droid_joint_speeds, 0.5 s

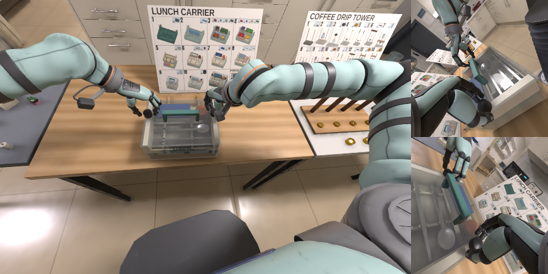R joints 79 73 -66 134 77 -84 94, 472 -159 123, -1 -1 -100, 96 27 -1, 32, tips 13 17 105, 18 62 105, 3 61 105. L joints 92 52 -74 95 129 -65 -21, 516 43 124, 0 1 -100, 4 100 1, 32, tips 13 -17 105, 18 -62 106, 3 -61 106. Torso joints 168. Base. Camera 183 -23 505, 47 -19 -86, -28 -96 6

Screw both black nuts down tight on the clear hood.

[-0.15, 0.05, 0.18, -0.58, 1.45, 0.65, -3.31, 0.60, 0.000, 0.000, 0.000, 0.000, 0.000, 0.000, 0.000, 0.000, 0.000, 0.40, 0.07, -0.50, 0.65, -1.73, 0.02, 3.34, 0.59, 0.000, 0.000, 0.000, 0.000, 0.000, 0.000, 0.000, 0.000, 0.000, 0.000, 0.000, 0.000, 0.000]
